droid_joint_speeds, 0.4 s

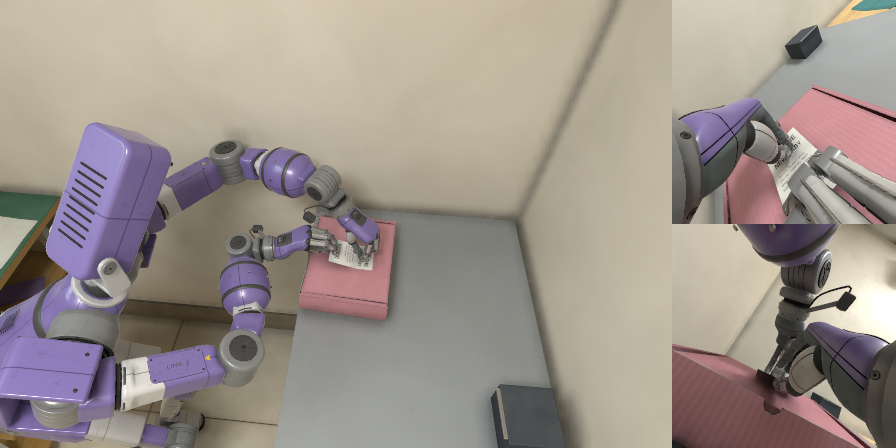R joints 107 -14 -92 86 -26 -100 91, 576 212 95, 86 3 -51, 51 -6 86, 16, tips 15 32 125, 21 63 125, 4 62 125, -13 64 122. L joints 127 50 -78 88 82 -61 11, 657 192 79, 5 -3 -100, -88 47 -6, 0, tips 14 -44 124, 21 -52 126, 4 -50 125, -13 -51 121. Torso joints 242. Base. Camera 549 -529 1002, 4 67 -74, 100 -5 1

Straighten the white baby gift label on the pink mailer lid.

[-0.06, -0.02, 0.07, 0.03, -0.08, 0.00, -0.09, 0.83, 0.000, 0.000, 0.000, 0.000, 0.000, 0.000, 0.000, 0.000, 0.000, 0.000, 0.000, 0.000, 0.01, 0.00, 0.00, -0.01, 0.00, -0.01, 0.00, 1.00, 0.000, 0.000, 0.000, -0.001, 0.002, 0.000, 0.000, 0.000, 0.000, 0.000, 0.000, 0.000, -0.003, 0.000, 0.000, 0.000]
